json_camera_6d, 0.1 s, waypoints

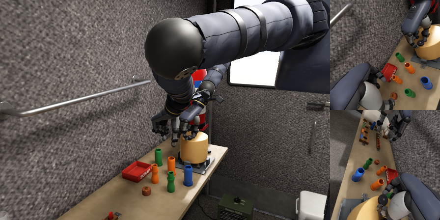R 107 115 1027, 2 96 27, -84 16 -52, 13, tips 15 26 124, 15 66 125, 6 43 73, -10 40 66, -21 39 59. L 13 106 829, 2 96 27, 52 23 -83, 29, tips 15 -17 124, 15 -77 125, 6 -44 74, -10 -40 66, -21 -39 60. Base. Camera 1305, -2 -96 -27
{"right": {"position": [0.107, 0.115, 1.027], "rotation": [0.542, 0.218, -0.812, -0.840, 0.159, -0.518], "gripper": 0.013, "thumb": [0.015, 0.026, 0.124], "index": [0.015, 0.066, 0.125], "middle": [0.006, 0.043, 0.073], "ring": [-0.010, 0.040, 0.066], "little": [-0.021, 0.039, 0.059]}, "left": {"position": [0.013, 0.106, 0.829], "rotation": [0.856, -0.155, 0.494, 0.517, 0.226, -0.825], "gripper": 0.029, "thumb": [0.015, -0.017, 0.124], "index": [0.015, -0.077, 0.125], "middle": [0.006, -0.044, 0.074], "ring": [-0.010, -0.040, 0.066], "little": [-0.021, -0.039, 0.060]}, "base": [0.000, 0.000, 0.000]}

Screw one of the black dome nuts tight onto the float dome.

{"right": {"position": [0.107, 0.114, 1.028], "rotation": [0.540, 0.217, -0.814, -0.842, 0.157, -0.516], "gripper": 0.000, "thumb": [0.016, 0.039, 0.121], "index": [0.017, 0.053, 0.122], "middle": [0.006, 0.043, 0.072], "ring": [-0.010, 0.040, 0.063], "little": [-0.021, 0.039, 0.058]}, "left": {"position": [0.014, 0.106, 0.830], "rotation": [0.852, -0.151, 0.501, 0.523, 0.225, -0.822], "gripper": 0.028, "thumb": [0.015, -0.017, 0.124], "index": [0.015, -0.077, 0.125], "middle": [0.007, -0.043, 0.075], "ring": [-0.010, -0.040, 0.066], "little": [-0.021, -0.039, 0.060]}, "base": [0.000, 0.000, 0.000]}
